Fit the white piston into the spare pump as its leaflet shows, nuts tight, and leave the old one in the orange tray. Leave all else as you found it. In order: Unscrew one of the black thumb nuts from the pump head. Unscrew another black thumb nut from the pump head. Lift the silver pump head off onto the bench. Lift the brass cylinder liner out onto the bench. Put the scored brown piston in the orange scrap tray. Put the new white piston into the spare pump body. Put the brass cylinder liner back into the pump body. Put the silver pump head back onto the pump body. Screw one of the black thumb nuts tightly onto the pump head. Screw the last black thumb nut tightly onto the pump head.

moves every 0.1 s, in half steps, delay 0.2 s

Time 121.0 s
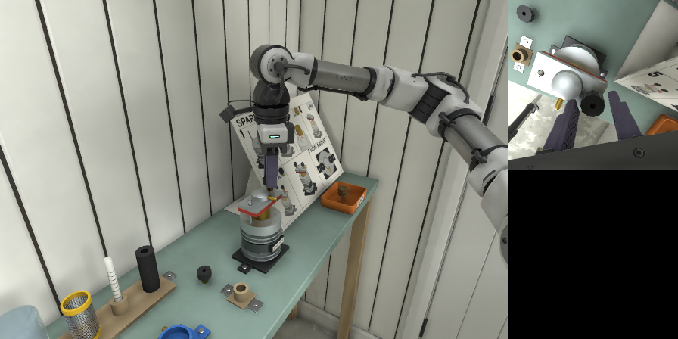C523 R507573390500600500482500598038e594536406

R500502500500390500500e500500500
R500500500502392500500e498500500
R500500500500392500500e500496498
R500500500500392498500
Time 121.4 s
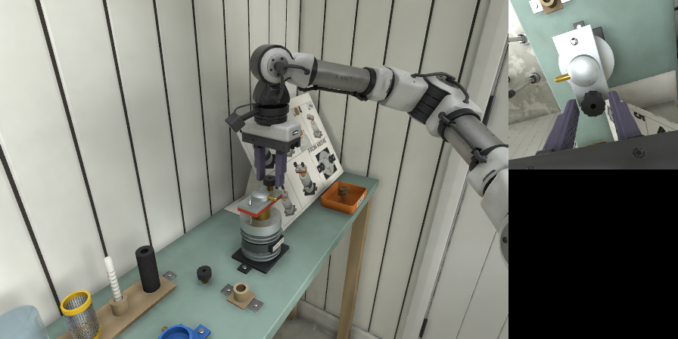C523 R507573390500600500416500554038e594535406

R500500500502392498500e500498500
R500500500500390500500e500498500
R500498500500390500500e502494498
R500500500500400500500e502496498
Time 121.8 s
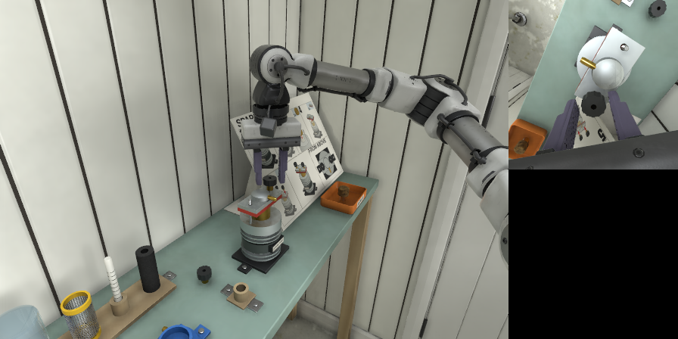C523 R507573390500600500403500477038e594535406

R500500500500438500500
R500500500500478500500
R500500500500496500500
R500500500500500500478
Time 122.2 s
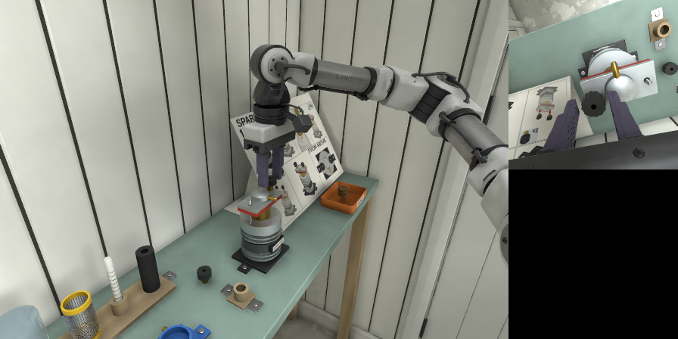C523 R507573390500600500439500421038e594535406

hold
hold
hold
hold
hold
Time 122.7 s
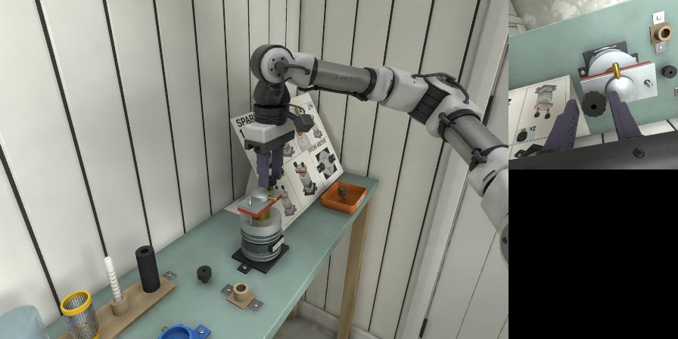C523 R507573390500600500440500420038e594535406

R500500502500508500500
R500500500500546500500
R500500500500586500500
R500502500500604500500
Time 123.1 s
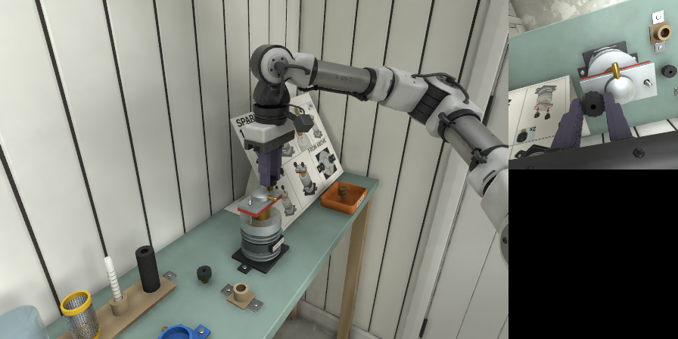C523 R507573390500600500438500421026e594535406

R500502500500608500500
R500502502500608500500e506474489
R500502502500608500500e503486494
R502502502500608500500e502500500
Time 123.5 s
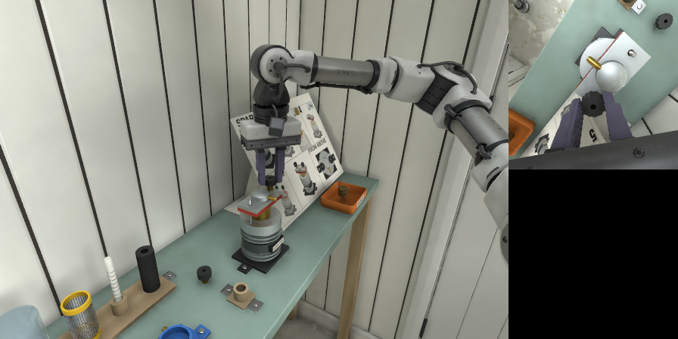C523 R507573390500600500402500481026e596528404

R502502500500610500500e502500500
R502502500500610500500e502504502
R502502500500608502500e502502500
R502502500500608502500e502506502
